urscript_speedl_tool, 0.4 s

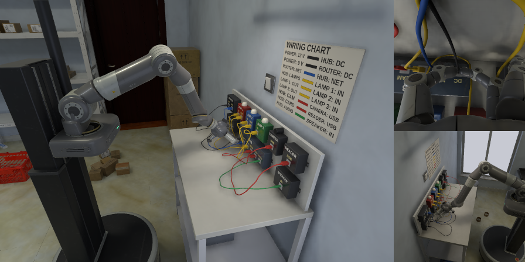R 228 628 1132, 78 61 14, -19 1 98, 4, tips 0 -17 158, 30 114 166, 0 11 160, -30 117 163. Camera 671, 0 45 89, 100 1 0

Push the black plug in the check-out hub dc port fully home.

speedl(in_tool([-0.016, -0.003, 0.011, 0.00, 0.00, 0.00]), a=5)
rq_move(255)
set_thumb([0.000, 0.003, -0.002])
set_index([0.000, 0.000, 0.000])
set_middle([0.000, -0.008, -0.006])
set_ring([0.000, -0.005, 0.003])
